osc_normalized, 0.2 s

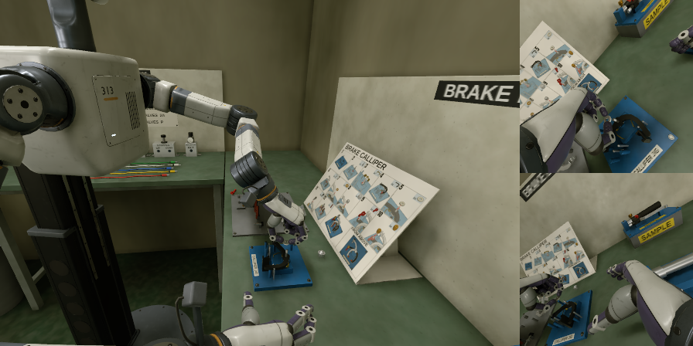R 538 -264 84, 18 91 -36, 98 -20 0, 96, tips 15 -12 123, 21 106 124, 4 106 125, -13 107 122, -28 104 102. L 562 -76 76, 0 1 -100, -100 8 0, 4, tips 18 -33 106, 19 -59 108, 6 -45 65, -10 -41 58, -22 -41 52. Base. Camera 520 -575 474, -6 93 -37, 100 8 2

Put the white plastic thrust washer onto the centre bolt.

[0.000, 0.000, 0.000, 0.000, 0.000, 0.000, -1.00, 0.000, 0.000, 0.000, 0.000, 0.000, 0.000, 0.000, 0.000, 0.000, 0.000, 0.000, 0.000, 0.000, 0.000, 0.000, 0.007, -0.010, -0.063, -0.001, 0.005, 0.009, 1.00, 0.000, 0.000, 0.000, 0.000, 0.000, 0.000, 0.000, 0.000, 0.000, 0.000, 0.000, 0.000, 0.000, 0.000, 0.000, 0.000, 0.000, 0.000]
